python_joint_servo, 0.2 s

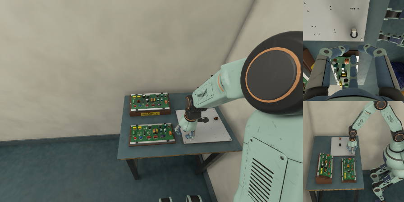R joints 1 18 122 0 30 -152, 379 -5 62, 0 0 -100, -87 48 0, 26, tips 0 -21 147, 18 10 147, -18 10 147. Torso joints 231. Base. Camera 55 204 685, 68 -5 -73, -7 -100 0
arm.servo_j([0.013, 0.315, 2.133, 0.006, 0.524, -2.654])
arm.gripper.move(0.026)
arm.move_thumb(0.000, -0.021, 0.147)
arm.move_index(0.018, 0.010, 0.147)
arm.move_middle(-0.018, 0.010, 0.147)
torso.move(0.231)
base.move(0.000, 0.000, 0.000)

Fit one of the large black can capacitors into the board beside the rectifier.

arm.servo_j([0.080, 0.330, 2.132, 0.013, 0.512, -2.715])
arm.move_thumb(0.000, -0.022, 0.146)
arm.move_index(0.019, 0.011, 0.147)
arm.move_middle(-0.019, 0.011, 0.147)
